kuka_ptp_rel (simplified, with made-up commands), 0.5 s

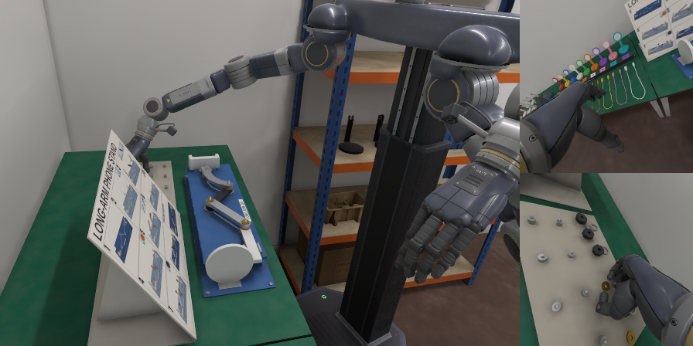R joints 60 68 -102 37 -57 44 113, 568 -476 2, 0 0 -100, 91 42 0, 15, tips 18 26 106, 17 68 107, 6 44 74, -10 40 66, -21 39 59. L joints 91 49 -41 123 65 -110 -1, 337 397 279, 0 0 -100, -100 0 0, 96, tips 15 12 123, 21 -106 124, 4 -106 125, -13 -107 122, -28 -104 102. Torso joints 618. Base. Camera 781 628 613, -47 -75 -47, -87 50 6

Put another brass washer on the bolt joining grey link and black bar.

R: PTP_REL {A1 -0.34, A2 -0.11, A3 0.23, A4 -0.65, A5 0.14, A6 0.20, A7 -0.35}
R: GRIP(7.9)
R: SET_thumb({thumb_x 0.0, thumb_y 5.0, thumb_z 0.0})
R: SET_index({index_x 1.2, index_y -4.8, index_z -0.2})
